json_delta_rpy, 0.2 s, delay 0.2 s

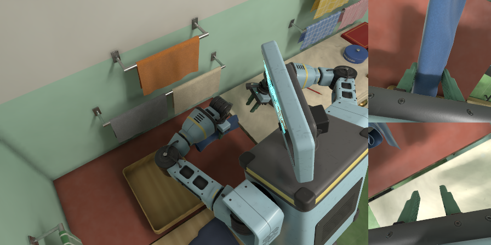R 447 -251 110, 11 33 -94, 94 -35 -1, 40. L 425 10 142, 0 0 -100, -100 2 0, 45. Base. Camera -16 511 1220, 45 -32 -83, -61 -79 -3

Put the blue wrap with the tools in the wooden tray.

{"left": {"grip": 0.37}}
